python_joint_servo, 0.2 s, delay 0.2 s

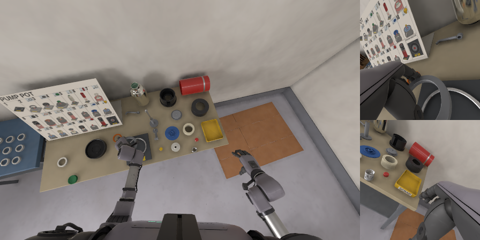R joints -53 35 131 7 -38 22, 230 -340 173, 0 0 -100, 99 15 0, 96, tips 15 -12 123, 26 105 124, 5 106 125, -16 106 122, -40 102 103. L joints -18 3 94 -33 -56 67, 343 371 62, 1 2 -100, -62 -78 -2, 96, tips 15 20 119, 26 -108 124, 5 -109 124, -16 -104 122, -39 -100 104. Torso joints 558. Base. Camera 215 1 924, 35 1 -94, 2 -100 0
right.servo_j([-0.930, 0.606, 2.289, 0.123, -0.668, 0.389])
right.gripper.move(0.096)
right.move_thumb(0.015, -0.012, 0.123)
right.move_index(0.026, 0.105, 0.124)
right.move_middle(0.005, 0.106, 0.125)
right.move_ring(-0.016, 0.106, 0.122)
right.move_little(-0.040, 0.102, 0.103)
left.servo_j([-0.312, 0.060, 1.634, -0.574, -0.973, 1.176])
left.gripper.move(0.096)
left.move_thumb(0.015, 0.020, 0.119)
left.move_index(0.026, -0.108, 0.124)
left.move_middle(0.005, -0.109, 0.124)
left.move_ring(-0.016, -0.104, 0.122)
left.move_little(-0.039, -0.100, 0.104)
torso.move(0.558)
base.move(0.000, 0.000, 0.000)

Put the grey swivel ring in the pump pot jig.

left.servo_j([-0.387, 0.082, 1.715, -0.433, -0.816, 0.859])
left.move_thumb(0.015, 0.013, 0.121)
left.move_index(0.026, -0.102, 0.125)
left.move_middle(0.005, -0.104, 0.125)
left.move_ring(-0.016, -0.101, 0.122)
